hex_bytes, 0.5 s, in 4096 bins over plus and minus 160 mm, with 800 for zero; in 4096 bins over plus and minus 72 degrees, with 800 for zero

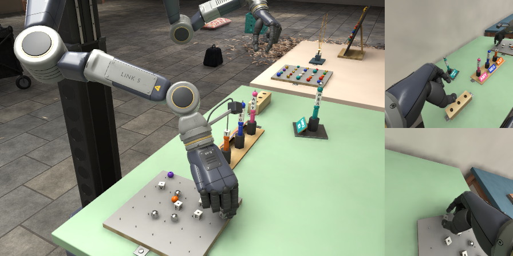R 68 460 522, 13 99 5, 39 0 -92, 11, tips 15 28 125, 15 66 126, 6 43 74, -9 40 66, -21 39 59. L 241 282 1129, -21 91 -36, -63 15 76, 18, tips 15 -23 124, 15 -71 126, 6 -43 74, -10 -40 66, -21 -39 59. Base. Camera 487, 0 47 88, 100 0 0

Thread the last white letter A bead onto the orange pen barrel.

7EF80A875800800800E20800800800800800800800800800800800800800800800800800800800800800CFB800800800800800800800800800800800800800800800800800800
